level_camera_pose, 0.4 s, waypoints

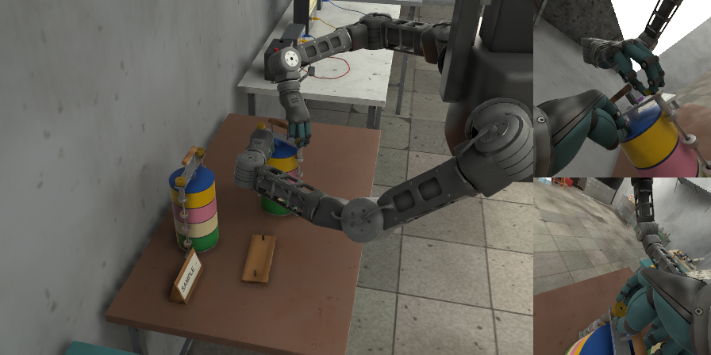R 86 849 1383, 0 100 0, 27 0 -96, 27, tips 15 26 124, 24 68 125, 7 68 125, -10 40 65. L -4 889 1386, 12 73 67, -13 68 -72, 0, tips 14 -46 120, 24 -49 125, 6 -52 126, -10 -41 63. Base. Camera 1125, -1 58 81, 100 1 0
R521712596500600500527500404027t500500500i500500500m500500500r500500500 L499722596512573567487568428000t500500500i500500500m500500500r500500500 B500500500

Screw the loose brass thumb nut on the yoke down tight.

R522713596500600500526500403019t500505501i499498500m500497499 L500726596512574566487567427000t501504502i499504498m499507497r500500499
